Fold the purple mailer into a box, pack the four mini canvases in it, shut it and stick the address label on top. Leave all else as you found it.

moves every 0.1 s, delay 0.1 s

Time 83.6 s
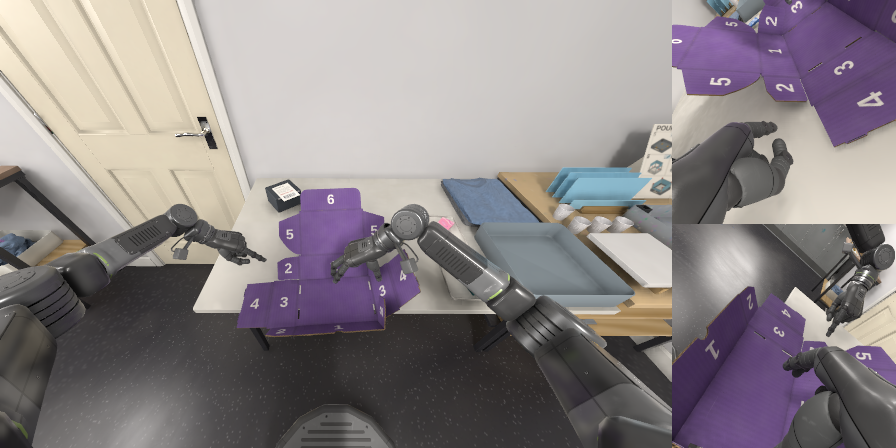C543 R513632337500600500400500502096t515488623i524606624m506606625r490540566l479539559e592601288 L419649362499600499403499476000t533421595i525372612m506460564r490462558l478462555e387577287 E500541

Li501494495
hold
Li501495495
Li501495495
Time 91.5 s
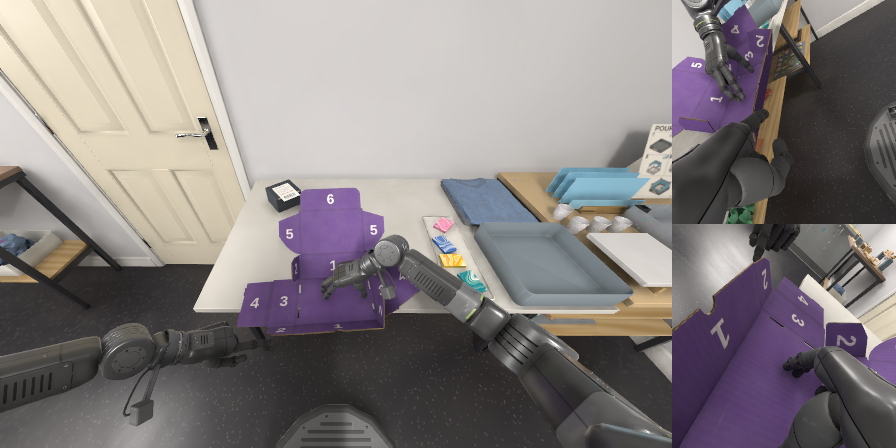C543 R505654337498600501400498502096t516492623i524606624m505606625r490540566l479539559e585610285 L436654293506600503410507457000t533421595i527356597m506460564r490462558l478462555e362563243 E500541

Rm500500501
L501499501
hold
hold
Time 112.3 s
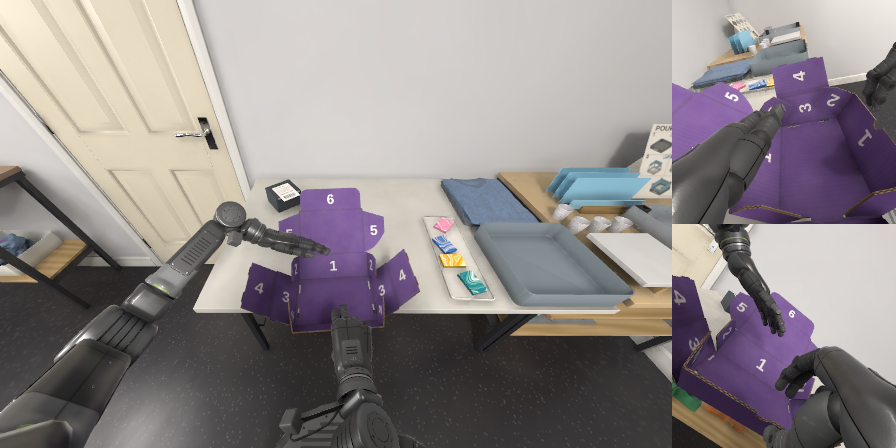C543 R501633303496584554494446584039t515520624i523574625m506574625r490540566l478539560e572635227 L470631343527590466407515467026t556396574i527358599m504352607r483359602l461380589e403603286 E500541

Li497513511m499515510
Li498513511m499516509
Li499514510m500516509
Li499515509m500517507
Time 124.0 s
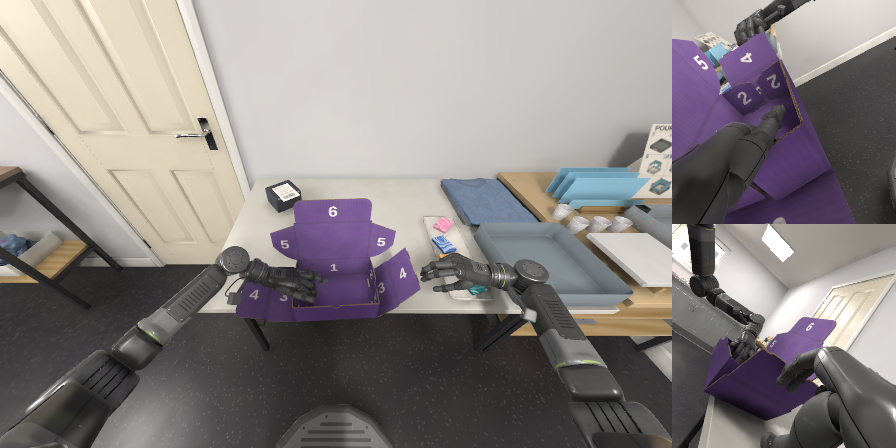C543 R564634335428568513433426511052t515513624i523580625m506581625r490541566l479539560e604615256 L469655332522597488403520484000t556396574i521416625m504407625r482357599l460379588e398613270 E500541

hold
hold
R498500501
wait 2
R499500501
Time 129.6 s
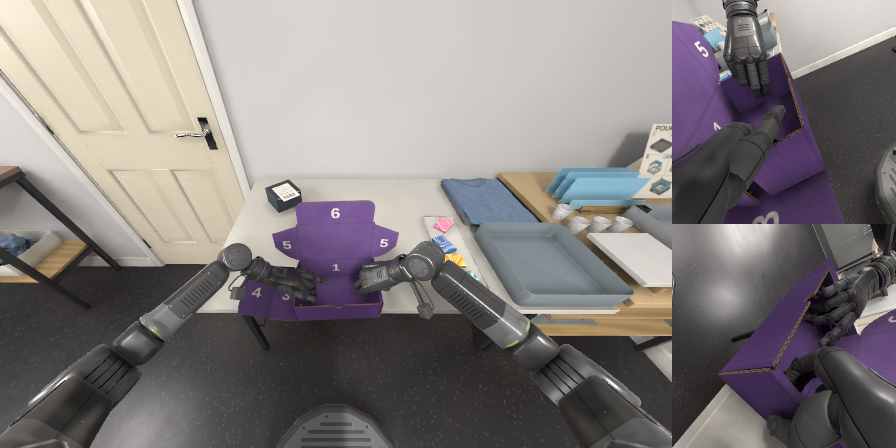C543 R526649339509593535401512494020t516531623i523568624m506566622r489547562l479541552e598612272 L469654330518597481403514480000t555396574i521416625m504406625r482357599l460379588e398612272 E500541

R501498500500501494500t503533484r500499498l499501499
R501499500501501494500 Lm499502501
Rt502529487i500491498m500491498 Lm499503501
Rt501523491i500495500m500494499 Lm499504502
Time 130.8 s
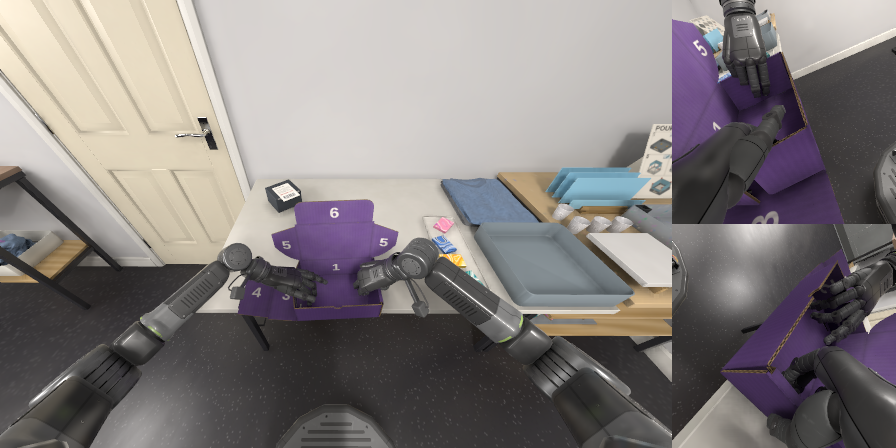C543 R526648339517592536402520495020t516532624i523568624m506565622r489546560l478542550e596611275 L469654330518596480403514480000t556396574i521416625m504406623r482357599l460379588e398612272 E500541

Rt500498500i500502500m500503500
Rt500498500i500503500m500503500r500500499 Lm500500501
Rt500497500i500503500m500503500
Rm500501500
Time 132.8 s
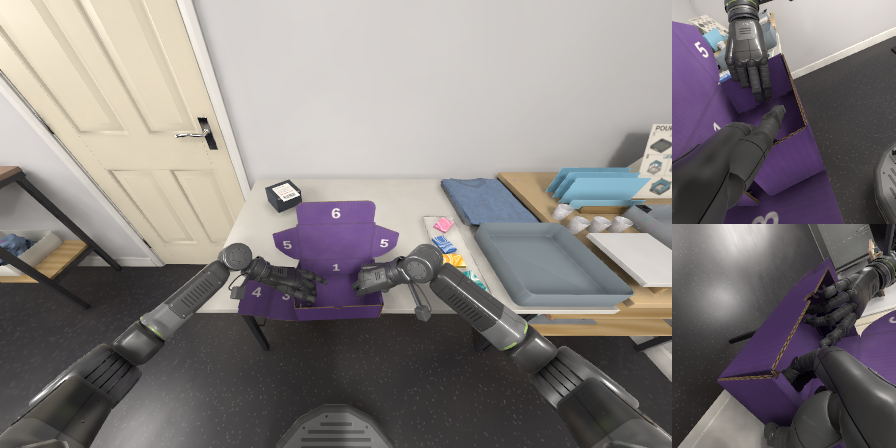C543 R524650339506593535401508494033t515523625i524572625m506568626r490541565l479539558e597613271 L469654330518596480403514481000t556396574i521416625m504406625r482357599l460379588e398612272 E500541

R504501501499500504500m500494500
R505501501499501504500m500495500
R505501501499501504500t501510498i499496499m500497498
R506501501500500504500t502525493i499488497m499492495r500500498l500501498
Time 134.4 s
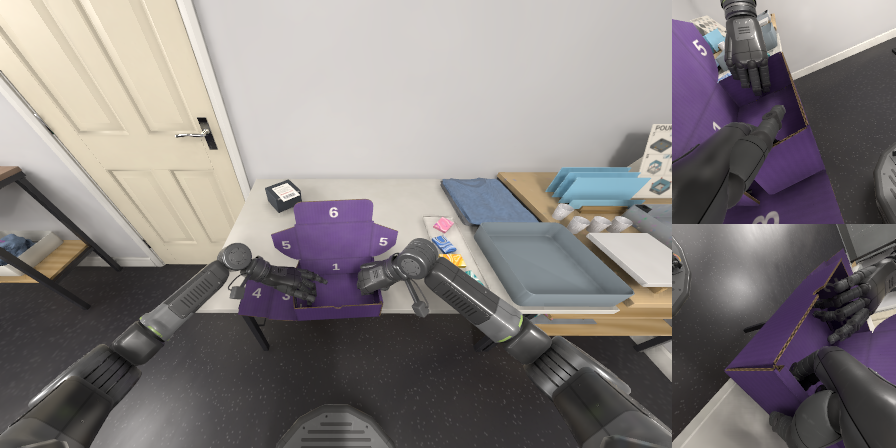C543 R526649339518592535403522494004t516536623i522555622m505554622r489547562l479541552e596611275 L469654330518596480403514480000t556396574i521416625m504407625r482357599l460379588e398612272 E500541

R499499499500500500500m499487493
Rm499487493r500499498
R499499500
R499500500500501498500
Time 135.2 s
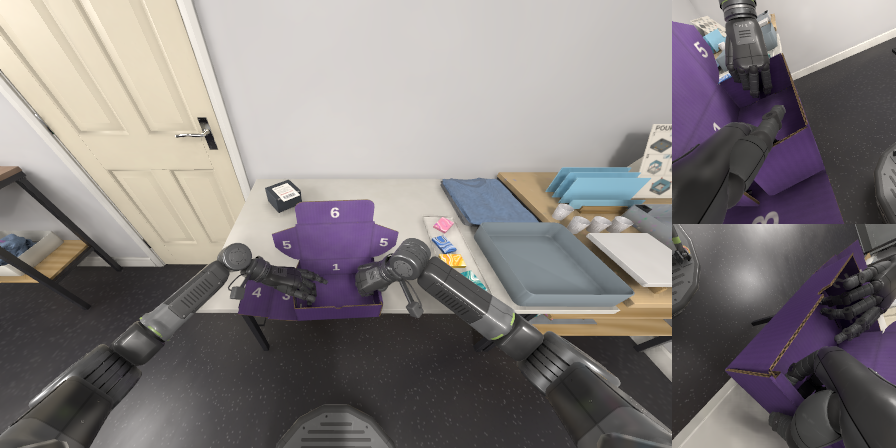C543 R526650339526590536405530495004t516535623i523555622m501553622r489546560l478542551e594611277 L469654330518596481403514480000t556396574i521416625m504408626r482357599l460379588e398612272 E500541

R498505500500501492500 L505503499
R499505500500501493500t501534483i498492496 L505493499
R499505500500501495500 L503474499m501496499
Rt500533484r500499498 L500457501e490485509
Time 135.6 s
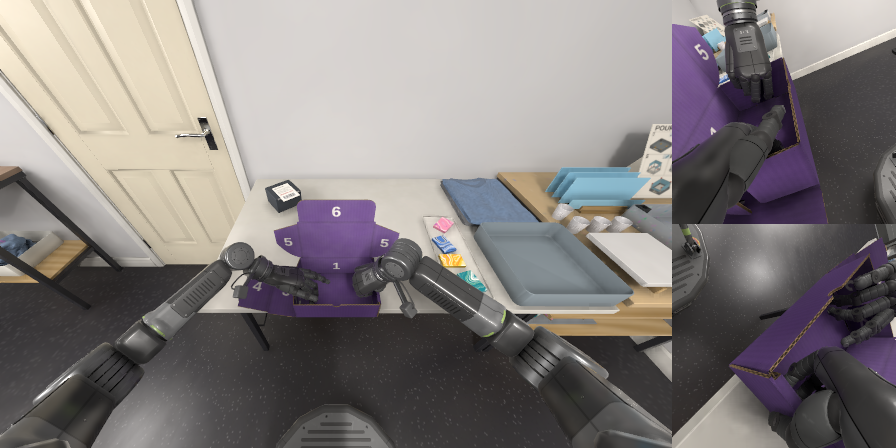C543 R526651339532587537407536495004t516535623i522556622m502553622r489545559l478542551e592611279 L471652330518596480403514480000t556396574i521416625m503408626r482357599l460379588e399612272 E500541

L498452500500500499500m501499499
L487457498503498495500
Rt499533484r500499498 L469466495508494487500
L454474492511492481500
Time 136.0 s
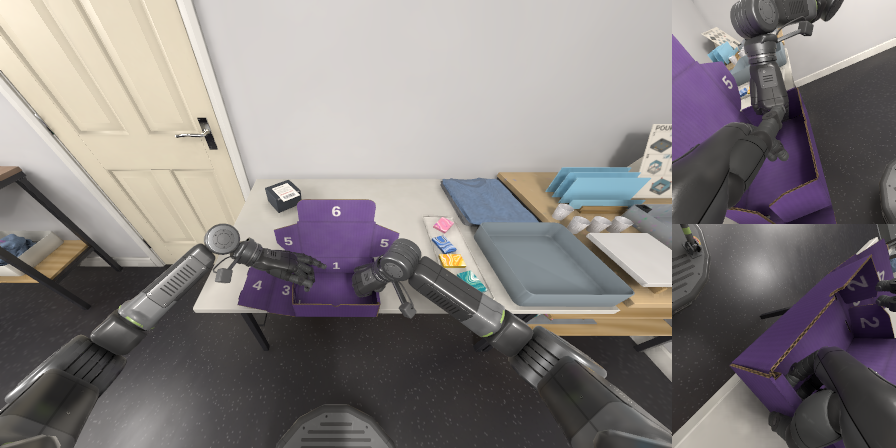C543 R525651339532587537407536495004t516535623i522556622m501553622r489544557l478542551e591611279 L467633330523596484404520479000t556396574i521416625m504406625r482357599l460379588e393606274 E500541

L450479491512492480500
Rt498533484m503486492 L449480492513491480500
L450481493513491479500
L450481493513491479500
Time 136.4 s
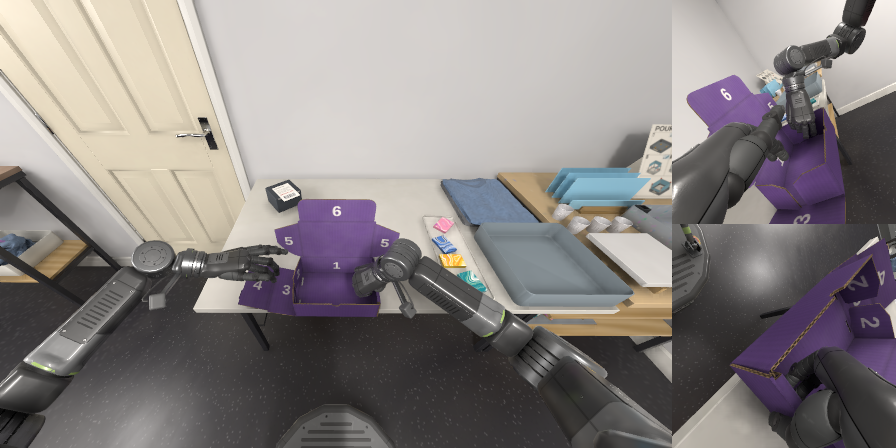C543 R526651340532587537407537495005t516535623i522556622m505554623r490543556l478542551e592611279 L448623327551586506418551474000t556396574i521416625m505406625r482357599l460379588e380604252 E500541

Rt497533484m498486493 L451482493513491479500
L462487494510493484500
L481494497505496492500
R502504500m504484490
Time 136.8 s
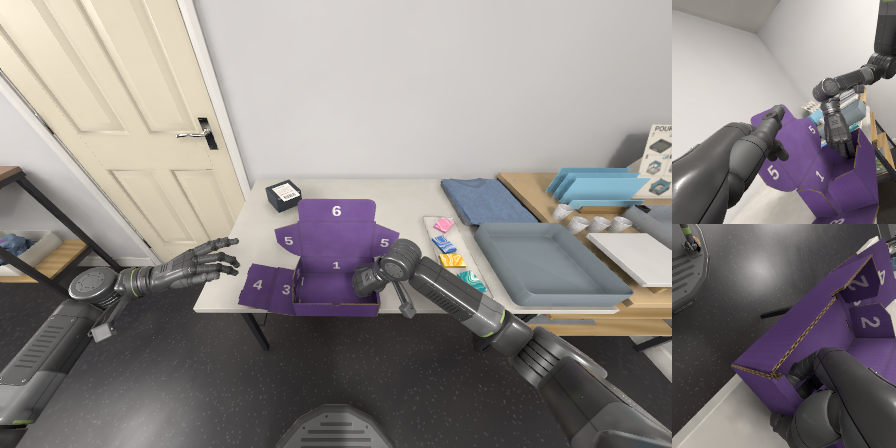C543 R526651340533587537407537495005t514535623i521556622m501554623r490543556l478542551e592611280 L431616325569567525437574476000t556396574i521416625m504406625r482357599l460379588e380607235 E500541

hold
hold
hold
Rt497532485m501484491
Lt510509506i500497501r500502502
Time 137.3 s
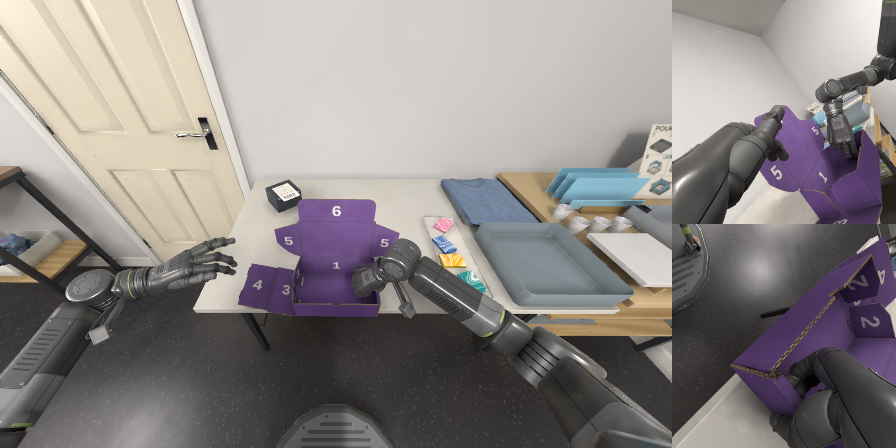C543 R526651340533587537407537496005t515535623i521556622m504554623r490543556l478542551e592611279 L431616325570567526438574476000t556396574i521416625m505406625r482357599l460379588e380608234 E500541

Lt519538527i501490502m500496501r501521514l501508507
Lt503573545i502483500m501492501r504573516l506540517
Rt497532484m499485491 Lt462598543i503484498m502489500r507597480l515573499
Lt449579525i502490498m502491499r506576453l516569470
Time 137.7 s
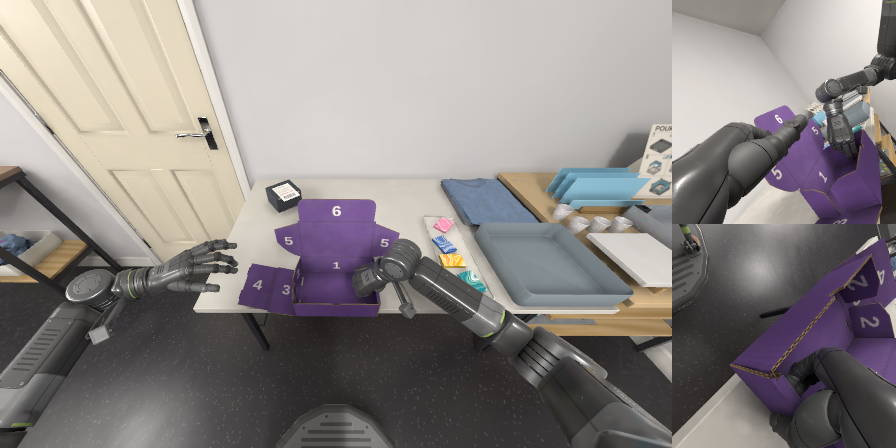C543 R526651340532587537407536496005t515535623i521556622m506555623r490543556l478542551e592611279 L431616325570567526438574476010t573429599i522405627m505402626r484384615l462392597e380608234 E500541

Lt459548506i501494499r504532456l506542460
Rm496486493 Lt477521497m500498500l506511471
Lt491509498r500501493l504501491
R502504499t498525490i500494498m497489495 Lt494504498r500500495l502500495
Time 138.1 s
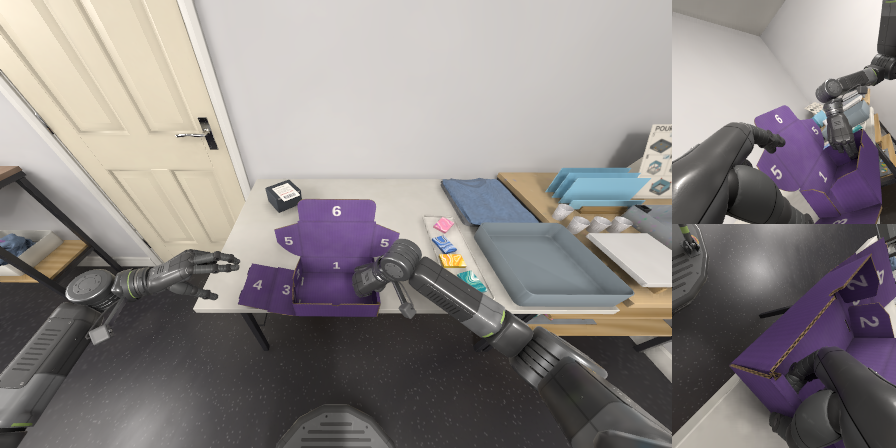C543 R526651340532587537407536496006t515535623i522556622m509556624r490543556l478542551e592611279 L431616325570567526438574476096t521508624i524395625m507394625r490460571l477461565e380608234 E500541

R502501500t499508497i500497499m500496498 Lt497502499
R502498500t501499500i501500500m501500500
R502498500t500498500i500501500m501501500
Rt500498500i500502500m501502500
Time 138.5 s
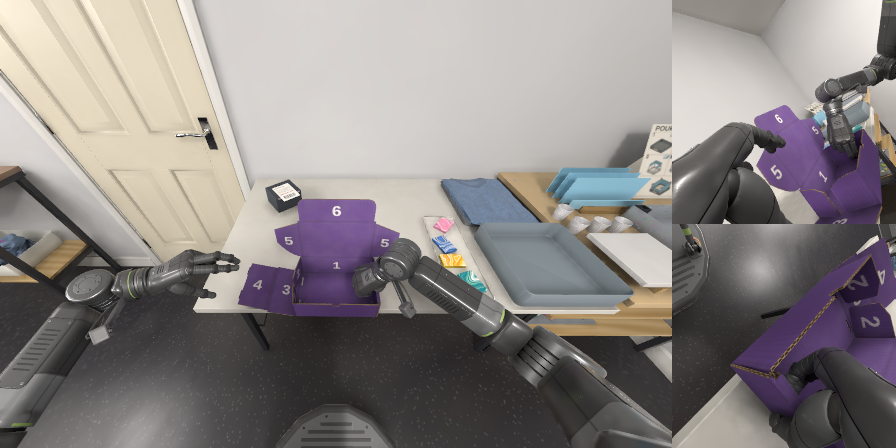C543 R526650339533587536407537496007t515534623i522557622m508556624r490543556l478542551e592611279 L431616325570567526438574476096t515512623i524396625m506394625r490460566l479461560e380608234 E500541

Rt500498500i500502500m501503500
R501499499t500494500i500506501m501507500r500499501l500499501
Rt500493501i501511502m499508501r500500503
R501498500499501501500i501512503r500499504l501498505
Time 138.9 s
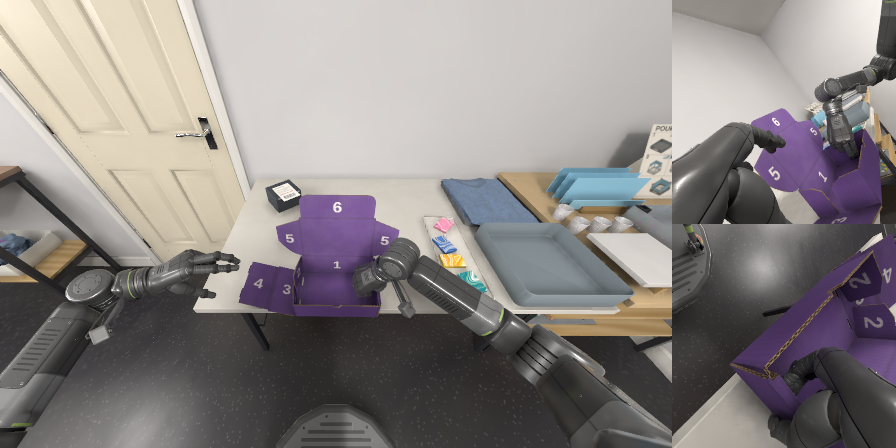C543 R526650339535586536408539496015t515531623i522560623m509560624r490543556l478542551e591610280 L431616325570567526438574476096t515513623i524396625m506394625r490460566l479461560e380608234 E500541

R502490501496504506500t500498501i501506502m498504501r500499503l501499504
R503483502492507512500i500500501r500497504l501498504
R504482503488507516500t500501500i500496500m498501500r500498504l501498503
R505486503484506518500m499500500r500499505
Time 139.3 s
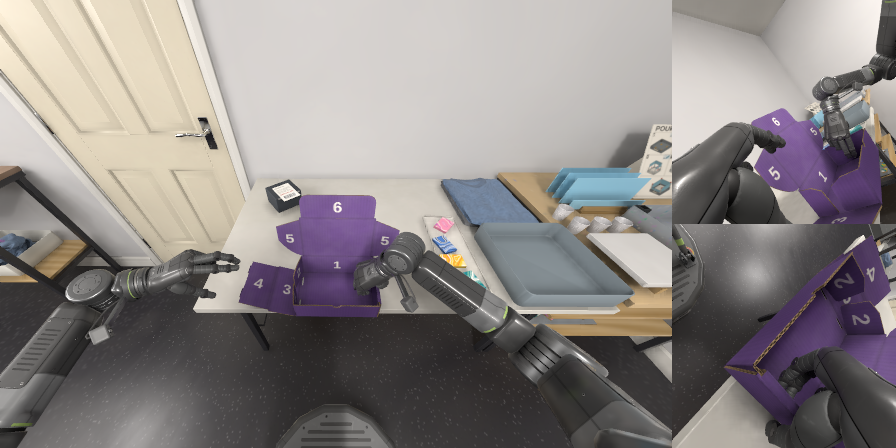C543 R526647339529591529405531499028t515526624i523570625m507567625r490541561l479540555e592610280 L431616325570567526438574476096t515512623i524396625m506394625r490460566l479461560e380608234 E500541

R506490503482505520500r500500502l500500502
R506495503483503519500r500500502
R504502502489502512500
R501507500l500501501
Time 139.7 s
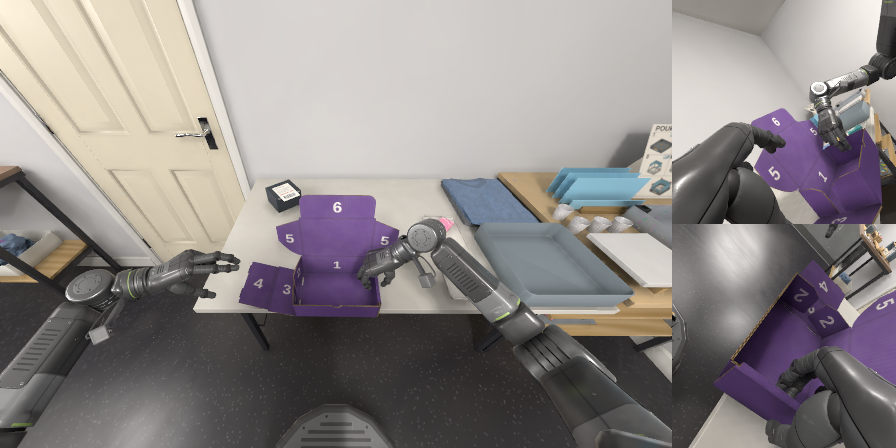C543 R527643340504600504400504502026t515526624i523567625m506567625r490540565l479538558e593609280 L431616325570567526438574476096t515512623i524396625m506394625r490460566l479461560e380608234 E500541

R500509499
R501510499500500500500r500500501
R502513499
R502515499
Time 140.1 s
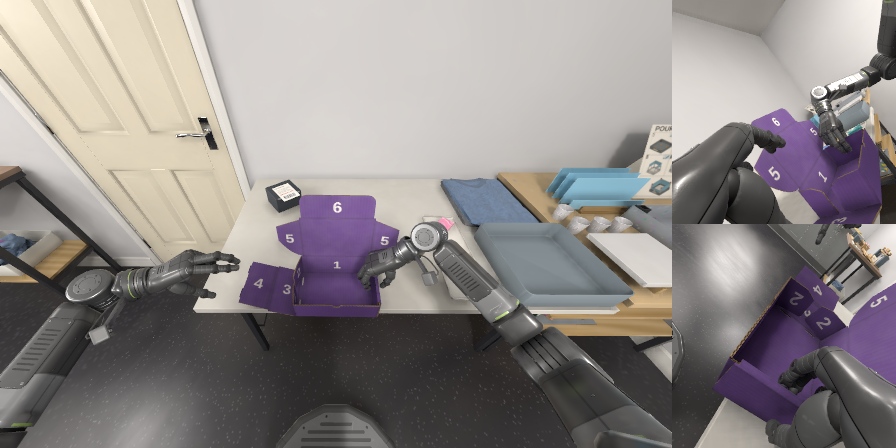C543 R527645340499600501400499502026t515526624i523567625m506567625r490540563l478539559e593610279 L431616325570567526438574476096t515512623i524396625m506394625r490460566l479461560e380608234 E500541

R503515499
hold
Rr500500507
Rr500500508
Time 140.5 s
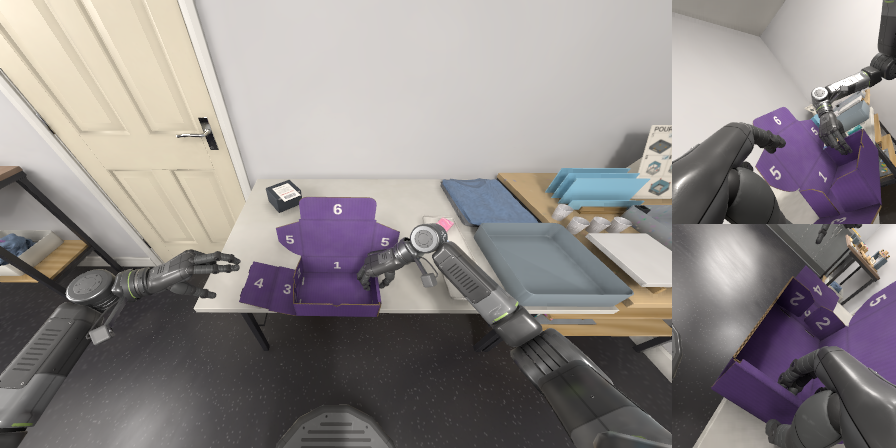C543 R527646341499600503400498502026t515526624i523567625m506567625r490540561l478539559e593611279 L431616325570567526438574476096t515512623i524396625m506394625r490460566l479461560e380608235 E500541

hold
Rr500501508
hold
hold
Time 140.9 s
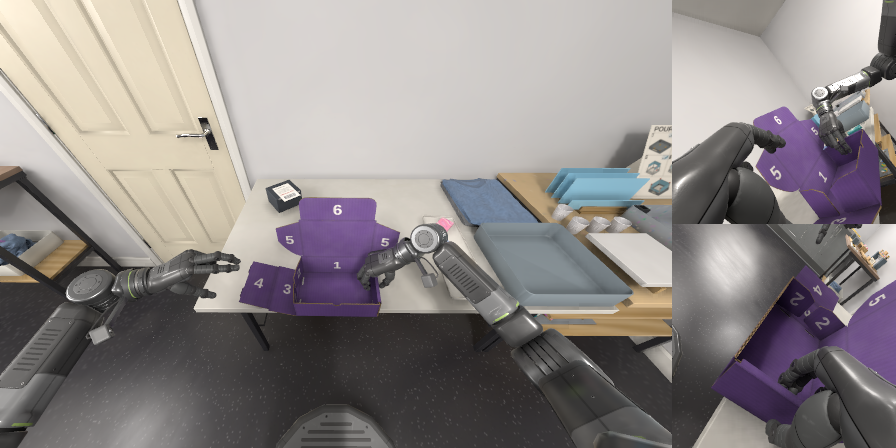C543 R527645341498600504400498502026t515526624i523567625m506567625r490540562l478539559e593611279 L431616325570567526438574476096t515512623i524396625m506394625r490460566l479461560e380608235 E500541

Rr500501508
Rr500501509
hold
Rr499501510
Rr499501510
Rr499501511
hold
Rr500502510
hold
hold
Rr500503510
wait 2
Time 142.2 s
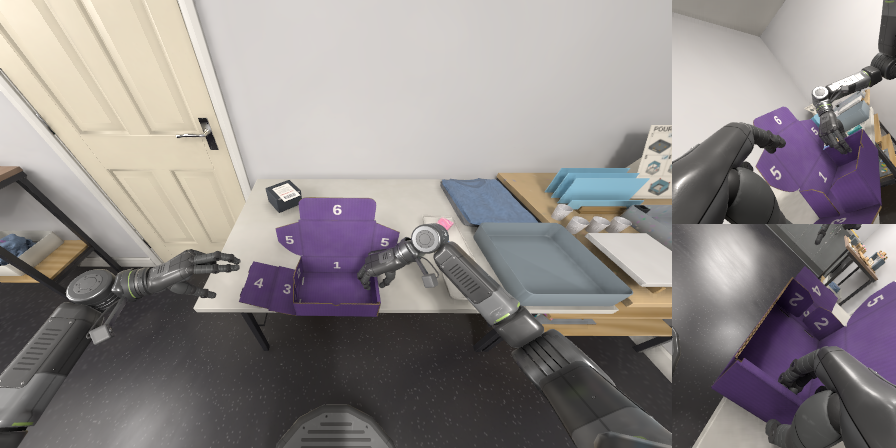C543 R527645341498600504400498502026t515526624i523567625m506567625r491539565l478539559e593611279 L431616325570567526438574476096t515512623i524396625m506394625r490460566l479461560e380608235 E500541

Rr499503509
hold
hold
Rr499503509
hold
hold
hold
hold
hold
hold
hold
hold
hold
hold
hold
Rr499503508
hold
hold
Rr500503509
hold
hold
hold
Rr500502509
hold
hold
hold
hold
hold
hold
hold
hold
hold
hold
hold
Rr499501509
hold
hold
hold
hold
hold
hold
hold
hold
Rr500502508
hold
hold
Rr500502508
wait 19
Rr499502507
hold
hold
hold
hold
hold
Rr500501508
hold
hold
hold
Rr500502508 L506513521498505506500t500489502i500505501m500505500
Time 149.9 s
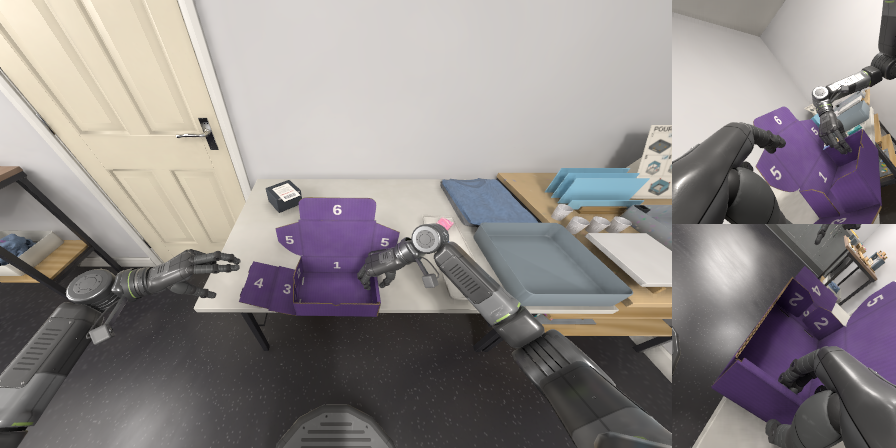C543 R527645341498600504400498503026t515526624i523567625m506567625r490540565l478539559e593611279 L431616325570567526438574476096t515512623i524396625m506394625r490460566l479461560e380608235 E500541

L510527539497509512500t500484502i500511501m500511500
L508537541497509512500t500484501i500510500m500512500
L506541530497507509500t500488500i500506499m500512500
L507539516498504506500t500490500i500506499m500512500
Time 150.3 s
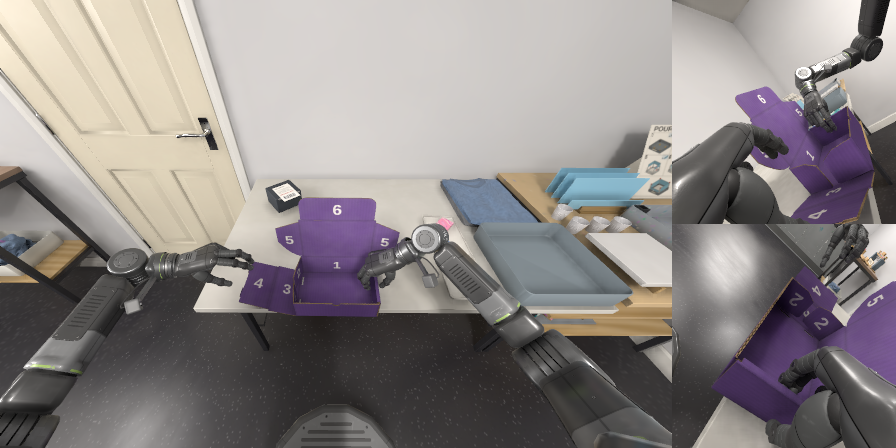C543 R527645341498600504400498502026t515526624i523567625m506567625r490540565l478539559e593611279 L433628338562577516426564481075t515496625i523408626m506405625r490460566l479461560e383608252 E500541

Rr500502509 L510533506t500493500i500510500m500512500
L517523501t500494500i500510500m500505500
L522511501i500504500m500505500e506506498
L520495501t500501500i500499500m500501500e500501499
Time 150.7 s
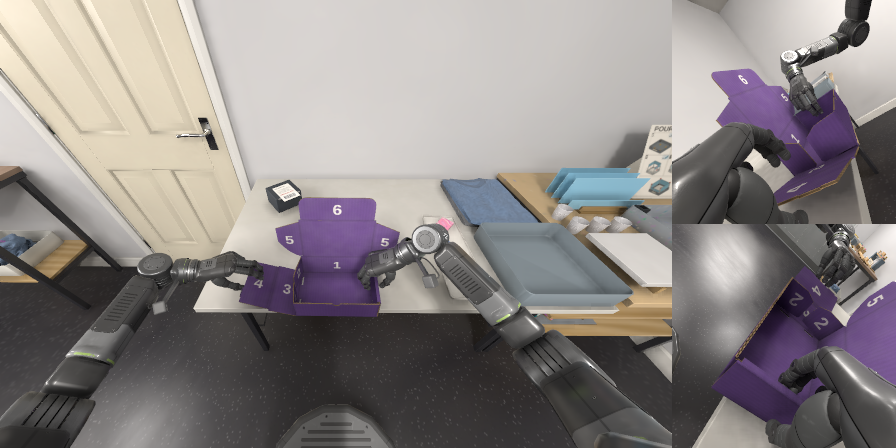C543 R527645341498600504400498503026t515526624i523567625m506567625r491540565l478539559e593611279 L438640340560579513423561483056t515488625i523417626m506416625r490460566l479461560e389612258 E500541

Rr500501509 L515481502t500494499i500502499m500505499r500500499l500499499e496497499
L513475501t501485498i500508499m500508498r500500497l501500497e495496500
L514476501t501477496i499512499m500511498l501500497e496496500
Rr499502509 L516478502t500504501i500500501m500498501r500500501l500500501e497496502
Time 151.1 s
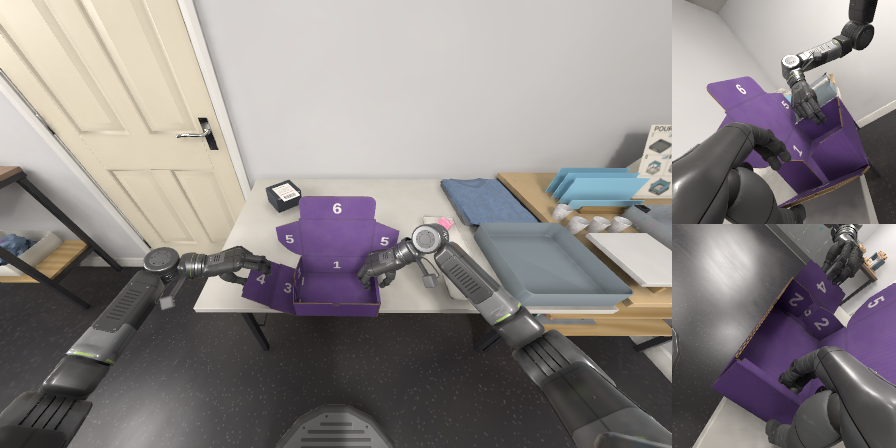C543 R527645341498600504400498502026t515526624i523567625m506567625r491539565l478539559e593611279 L445633340560579514423561482041t515479623i523422625m506423624r490460564l479461558e388611257 E500541

L518478502l500500502
L520479502t499518502i501494500
L516480502t500511500
L493482502
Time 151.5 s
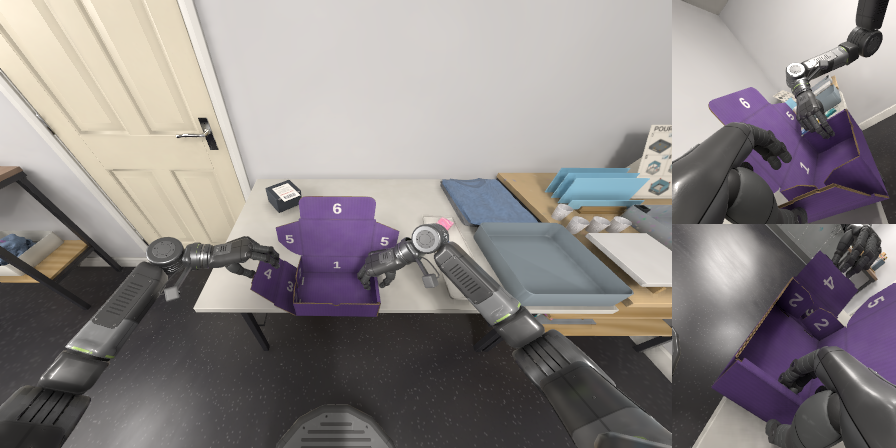C543 R527645341498600504400498502026t515526624i523567625m506567625r490539566l478539559e593611279 L452624340560579514423561482053t515488625i524420625m506420625r490460566l479461560e388610259 E500541

Rr499502508 L467486501500500499500
L453495497501498497500t500498500
L452506493501496495500t500496500
L453513490501496493500t500496500
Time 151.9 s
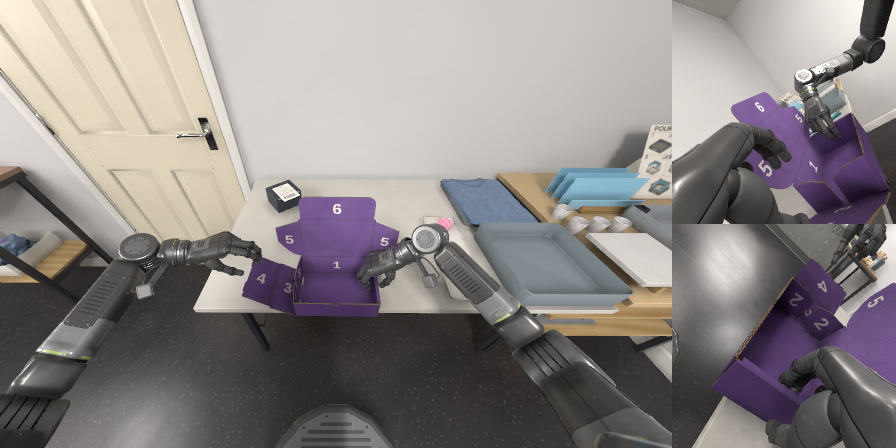C543 R527645341498600504400498502026t515526624i523567625m506567625r490539565l478539559e593611279 L439619339562577516425563482056t515491624i524420625m506419625r490460566l479461560e384607256 E500541

L457515490501496493500t500497500e494500480
L473510494
L491504499500499499500
hold
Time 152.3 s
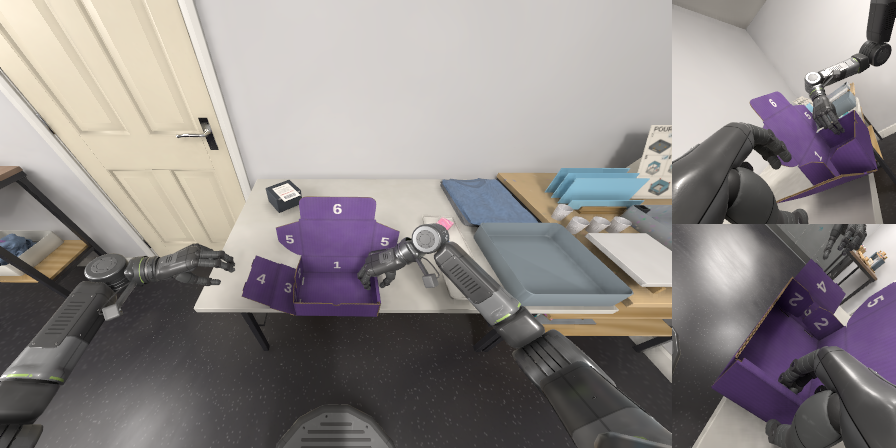C543 R527645341498600504400498503026t515526624i523567625m506567625r490539565l478539559e594611279 L424624335567572520431570479053t515487624i524420625m506419625r490460566l479461560e381607249 E500541

hold
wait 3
Rr500503508 L502501503
hold
L501501503
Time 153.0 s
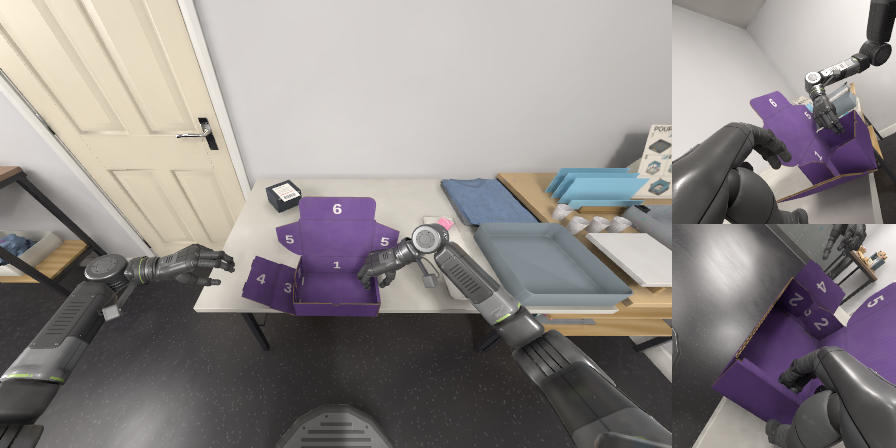C543 R527645341498600504400498503026t515526624i523567625m506567625r490539565l478539559e593611279 L424624335567572520431569479053t515487624i524420625m506419625r490460566l479461560e381607249 E500541

Rr500502508
hold
R501502499t500495500i500506500m500506500 L499506502
R500477499t500490500i500511500m500511500 L495519502
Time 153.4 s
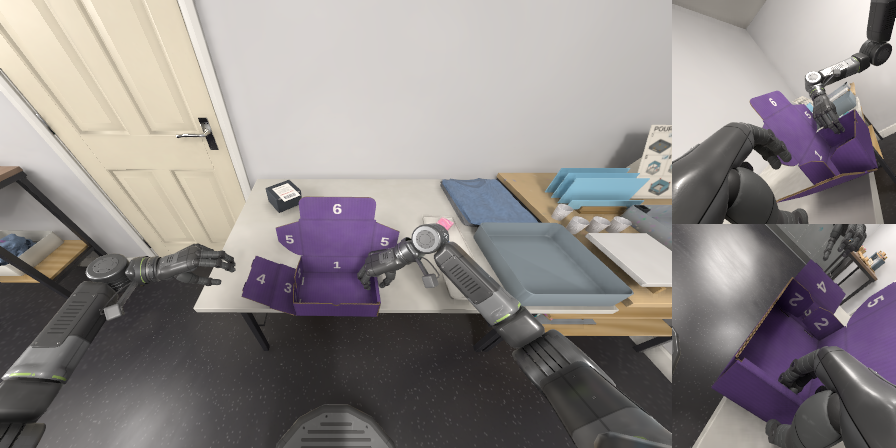C543 R527645341498600504400498503026t515526624i523567625m506567625r490540566l478539559e593611279 L424624335567572520431569479053t515487624i524420625m506419625r490460566l479461560e382607249 E500541

R489461500 L493529502
R470462501499503499500r500499497 L496532500
R456486500499505499500r500497496 L500533499
R453515500499505500500t500499500r500498495 L504533498
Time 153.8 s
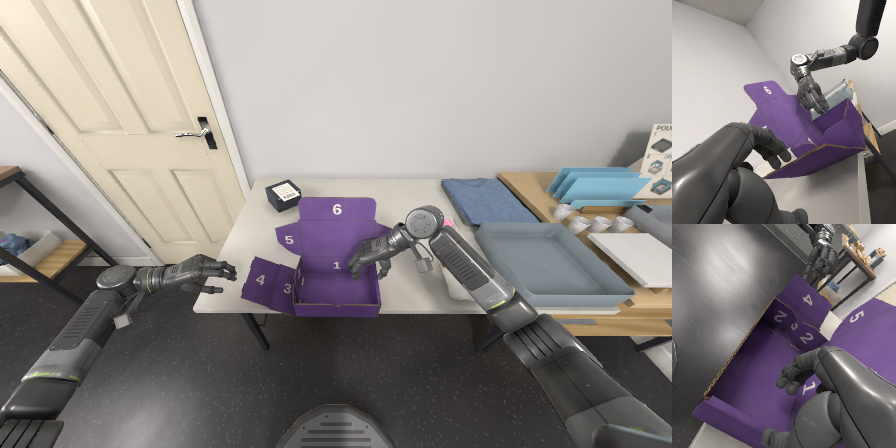C543 R519632340500600501400500505046t515517624i523578625m506578625r490541571l478539559e590607283 L422637335567572520431570479053t515487624i524420625m506419625r490460566l479461560e385610249 E500541

R462537500500504500500r500500498 L506526499
R481549499r500501497 L505512499
R495548499
R501535499
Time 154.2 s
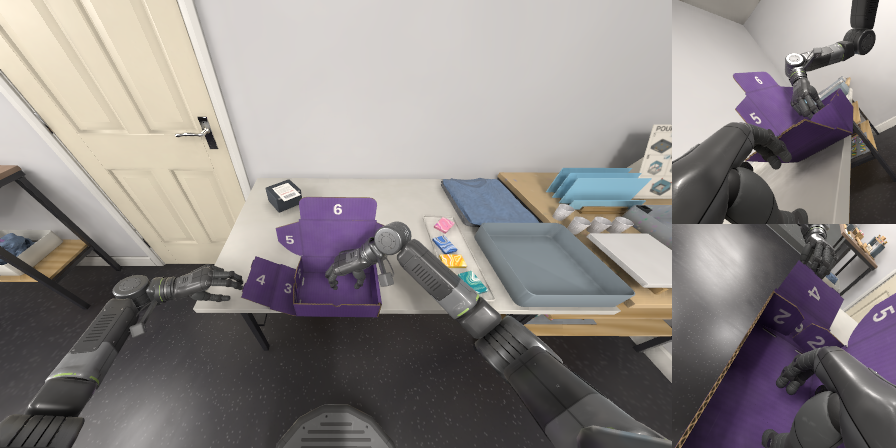C543 R506648340501600500400501510047t515516624i523578625m506578625r490540567l478539559e580612284 L424646335567572520431570479053t515487624i524420625m506419625r490460566l479461560e389614250 E500541

R501519499 L507498501
L521498505e503502503
L531493508500502499500
R503509499499500500500 L532483507501505497500
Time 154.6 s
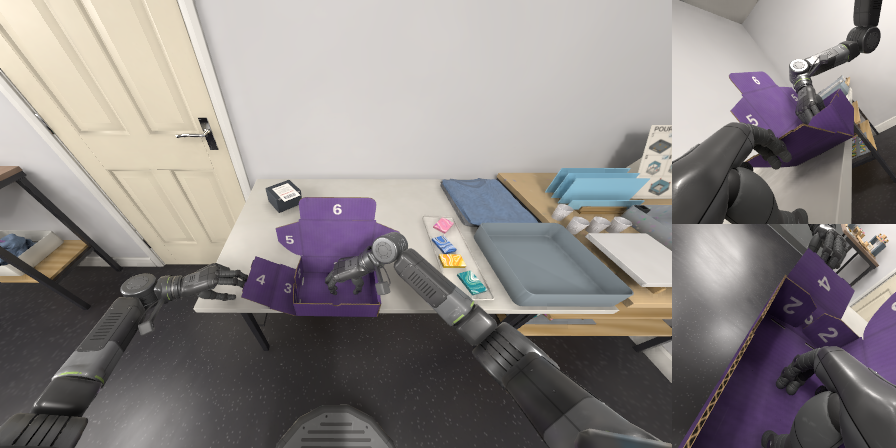C543 R505654341500600501400500510047t515515624i523576625m506578625r490540566l478539559e579615283 L429645337567572520431570479053t515487624i524420625m506420625r490460566l479461560e390614252 E500541

Ri501502501 L531477505501507497500
L531476505501508498500
Rm500500501 L534479506500510499500
Rt500502501 L535483507500512500500
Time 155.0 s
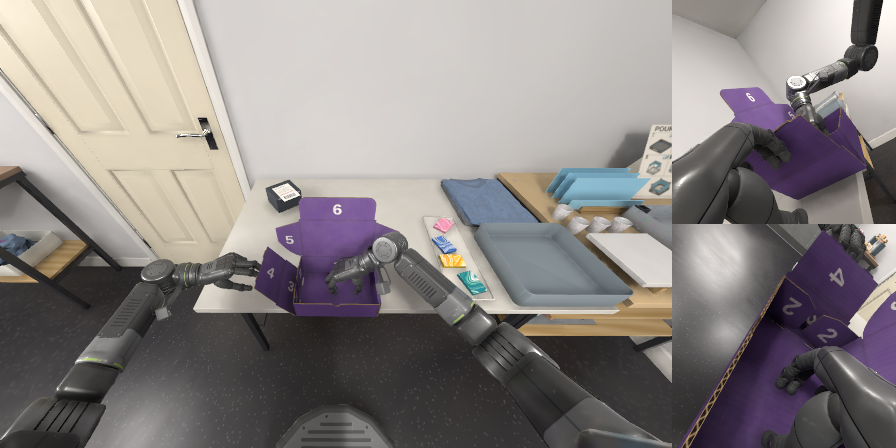C543 R505653341500600501401499510047t515515624i524576625m506578625r490540566l478539559e579615283 L443636338571569513432572488053t515487624i524420625m506420625r490460566l479461560e392615256 E500541

Ri500503500 L538487508500512501500
L539490507499511502500
Rt500502500i500503500 L538495504499508502500e513499519
Ri500502500 L534503502500504501500
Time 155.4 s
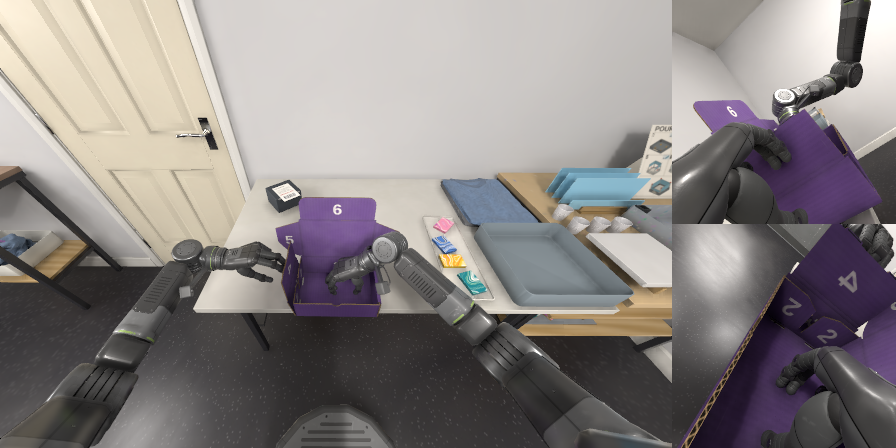C543 R505653341500600501401500510048t515515625i524578625m507578625r490540566l478539559e579615283 L459631340571570500430571499053t515487624i524420625m506420625r490460566l479461560e399615267 E500541

L530509501500502500500
Rt500503500 L528514500500501500500
L524514500500500505500
L517510500500500515500
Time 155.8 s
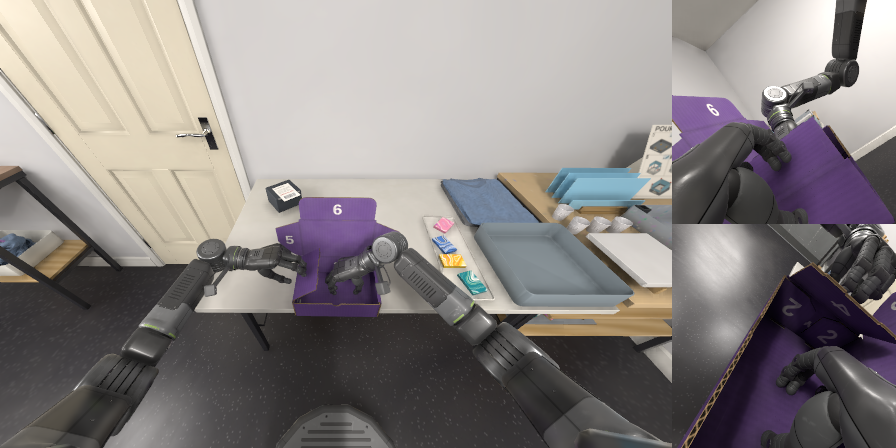C543 R505653341500600501400500510048t515515624i524578625m506578625r490540566l478539559e579615283 L471635341570571498429570501052t515487624i524420625m506422625r490460566l479461560e405617271 E500541

Ri500501500 L512505500501500524500
Rm499500500 L509504501501500527500
Rt500503500 L508505500500500527500m501499501
Ri500500501 L508506500500500526500
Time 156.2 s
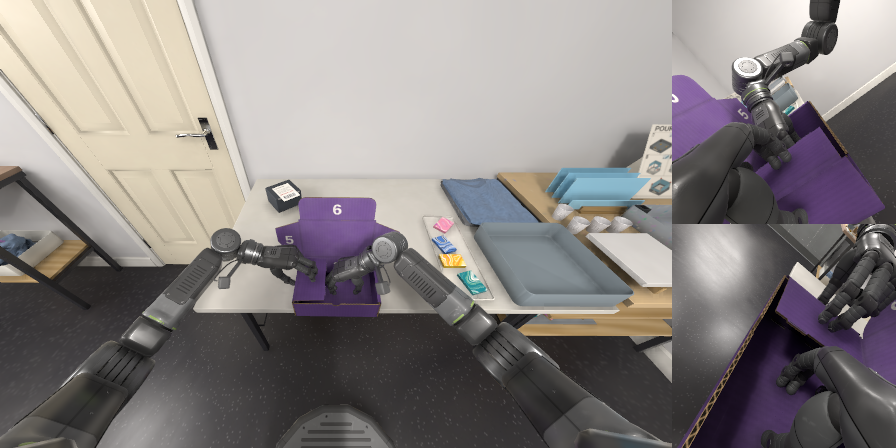C543 R505653341500600501400500510048t515515624i524579625m506578625r490540566l478539559e579615283 L474638340543590499410543502053t515487624i524420625m506420625r490460566l479461560e403613274 E500541

R502509499t500504500m500499500 L507506501501500527500
L507506501501500527500
Ri500499500 L505505500500500521500
L502503500500500511500m499501500
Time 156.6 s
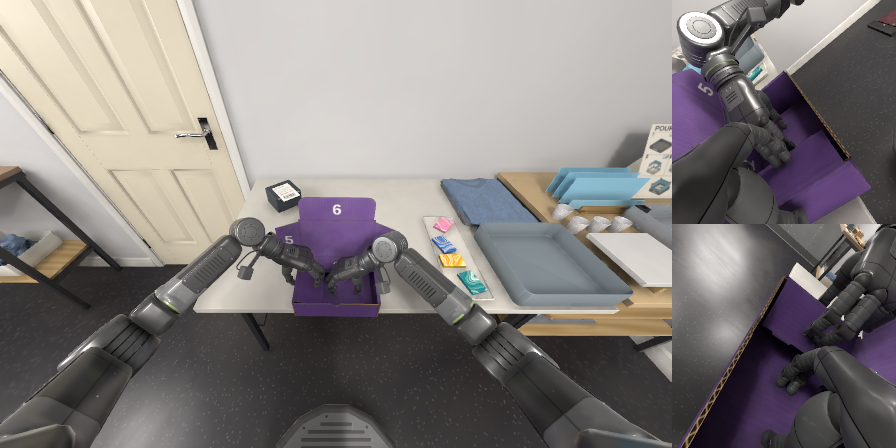C543 R505653341499600500400499510048t515515624i524579626m506577625r490540566l478539559e578615283 L476641340506600500400506502053t515487624i524420625m507419626r490460566l479461560e403606283 E500541

hold
hold
L499507500507500502500t500498500i500502500
Ri500498500 L498512499513500504500t500495500i500505500
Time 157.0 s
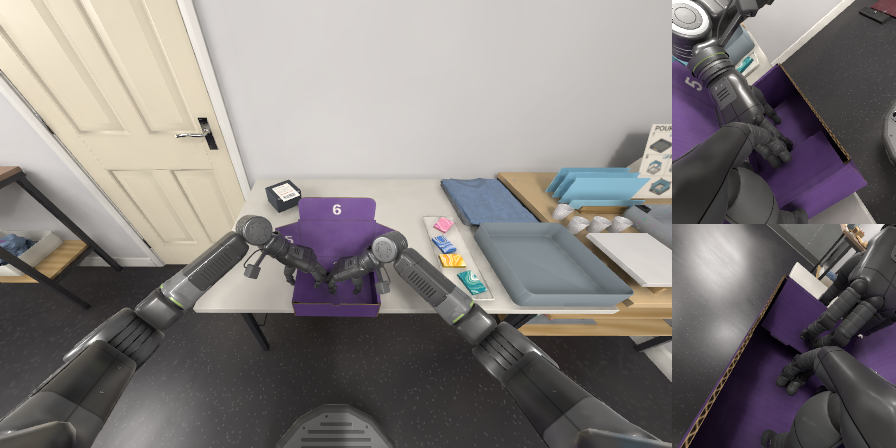C543 R505653341500600500401500510048t515516624i524579626m506577625r490540566l478539559e578615283 L476642340500600501400500502053t515487624i524420625m506418626r490460566l479461560e405605285 E500541

Rt499504500 L498514498516501505500i500501501
L498514498516501504500t500495500i500499501
L498513499513501503500t500496500
Ri499497500 L497510499509500502500t500496500i500499500
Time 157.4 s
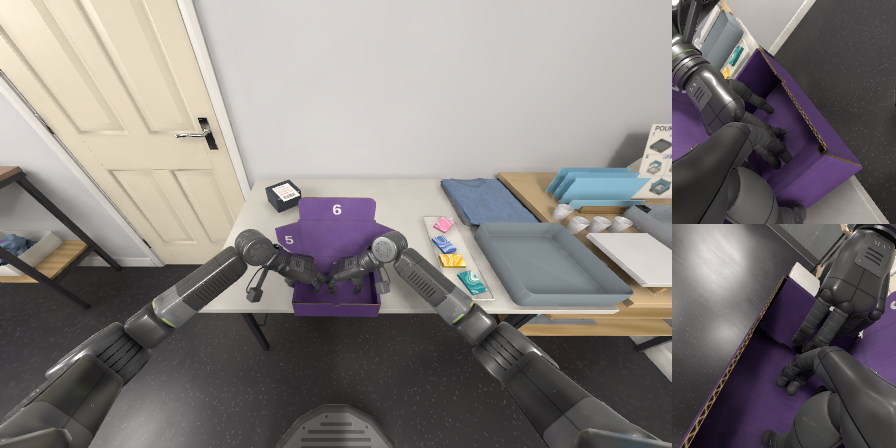C543 R505653341500600500401500510048t515515625i524579626m506577625r490540566l478539559e578615283 L475647340494597523400493502047t515482624i524420626m506419626r490460566l479461560e401607280 E500541

L497508499508500501500t500496500
L497508500507501501500t500496500
L496506500504501500500t500496500
L495504500501500498500t500494499i500504500m500505499l500500499
